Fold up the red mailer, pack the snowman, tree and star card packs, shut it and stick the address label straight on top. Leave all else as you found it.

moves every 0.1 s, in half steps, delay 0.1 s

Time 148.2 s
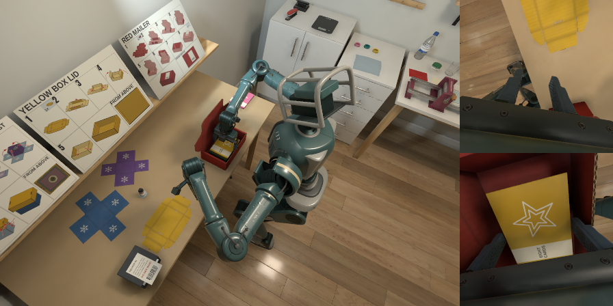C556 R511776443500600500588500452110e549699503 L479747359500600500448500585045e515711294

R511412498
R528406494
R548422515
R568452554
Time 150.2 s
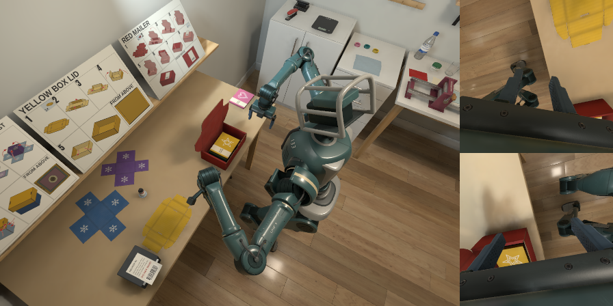C556 R559755462500600500587500451110e604691520 L496747348500600500448500585045e529711285

B462503499
B477502500
hold
hold
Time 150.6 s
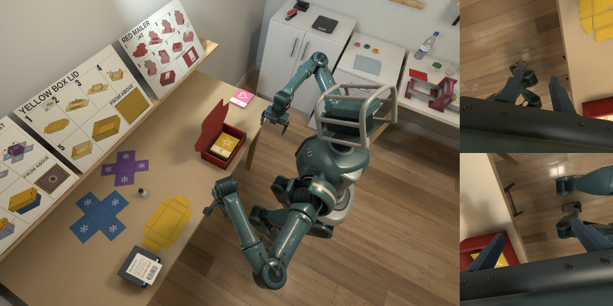C556 R572755454500600500587500451110e619691511 L508747340500600501448499585045e543711276

hold
hold
hold
hold
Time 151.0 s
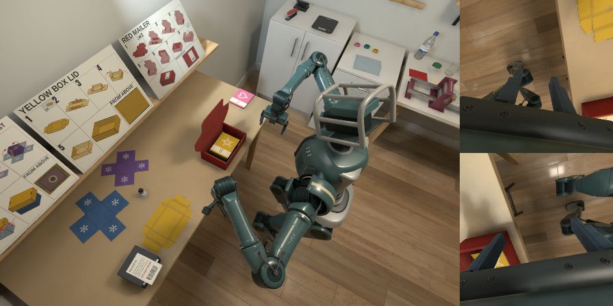C556 R571755455500600500587500451110e619691511 L507747340500600500448500585045e543711276

R463490539498500502460 L479498549502486498505
R426478576495502503460 L458494595502474498500
R409474596495502503460 L449492620503468497500
R409474594495502503460e488504497 L451494618505468497500
